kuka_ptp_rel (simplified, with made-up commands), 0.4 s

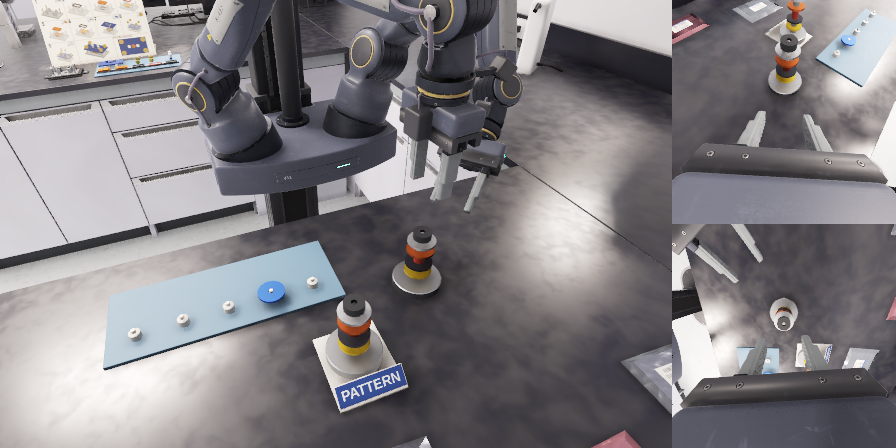R joints -44 57 -30 53 6 83 108, 552 45 211, 0 0 -100, 100 10 0, 50. L joints 19 28 5 119 66 26 -134, 473 157 91, 43 -61 -67, -82 -57 0, 53. Torso joints 536. Base. Camera 961 -252 528, -73 27 -63, 37 93 -3

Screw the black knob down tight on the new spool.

END
